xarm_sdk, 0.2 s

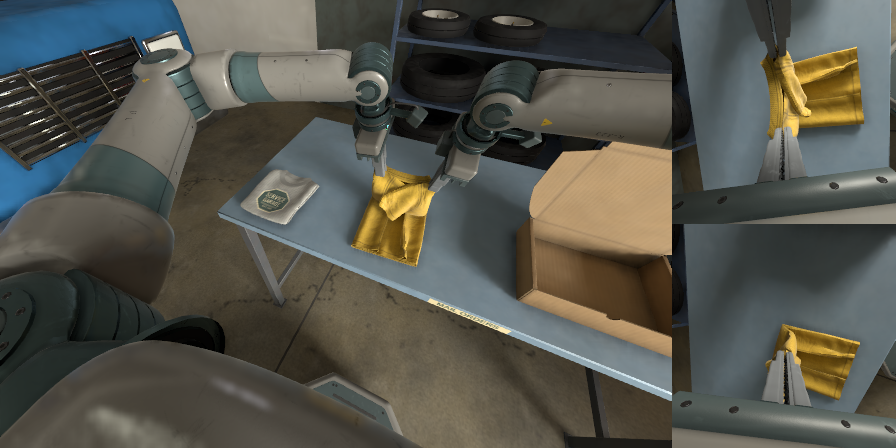R 639 9 166, 32 15 -94, -94 -7 -33, 3. L 638 146 167, 33 -10 -94, -94 -7 -33, 3. Base. Head 25 50. Camera 130 34 564, 58 27 -77, 42 -91 0
right.set_servo_cartesian([638.8, 9.1, 166.2, -160.7, 6.6, -83.3])
right.set_gripper_position(20)
left.set_servo_cartesian([637.6, 146.2, 166.5, -160.9, -6.7, -87.9])
left.set_gripper_position(20)
base.move(0.0, 0.0, 0.0)
head.move(25.1, 50.1)

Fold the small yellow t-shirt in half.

right.set_servo_cartesian([634.6, 8.6, 169.9, -160.4, 6.6, -83.3])
right.set_gripper_position(13)
left.set_servo_cartesian([633.4, 146.0, 170.2, -160.5, -6.6, -87.9])
left.set_gripper_position(13)
